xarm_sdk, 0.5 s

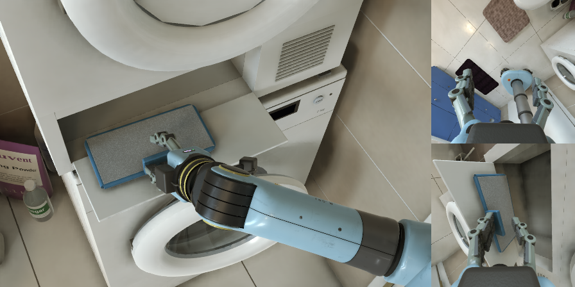R 423 -375 60, 61 -49 -62, 28 -60 75, 36. L 614 241 181, 0 0 -100, 0 -100 0, 104. Camera 230 59 825, 12 -53 -84, -95 -30 5
right.set_servo_cartesian([422.9, -375.4, 60.4, 129.5, -13.2, 40.5])
right.set_gripper_position(296)
left.set_servo_cartesian([614.4, 241.3, 180.9, -180.0, 0.0, 0.0])
left.set_gripper_position(850)

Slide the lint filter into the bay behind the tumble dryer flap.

right.set_servo_cartesian([463.4, -454.9, 56.4, 120.2, -3.7, 40.0])
left.set_servo_cartesian([614.4, 241.4, 180.8, -180.0, 0.0, 0.0])
